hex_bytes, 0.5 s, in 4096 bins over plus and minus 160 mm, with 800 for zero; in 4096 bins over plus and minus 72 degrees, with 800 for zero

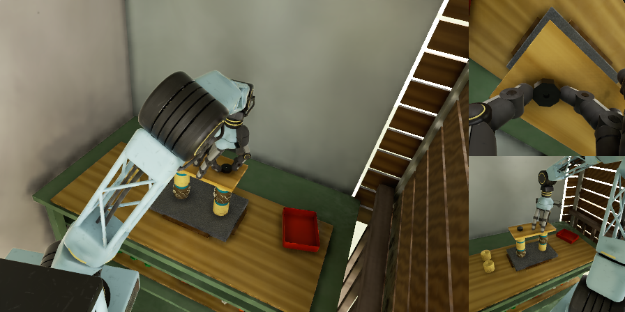R 68 800 913, -1 100 0, -97 -1 -24, 32, tips 0 -29 176, 30 97 176, 0 26 179, -30 97 176. Camera 1062, 8 64 77, 99 -12 0

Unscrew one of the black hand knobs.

80580080580D7FFAE8AD080077F8088008A279B8008937FC8008A379B
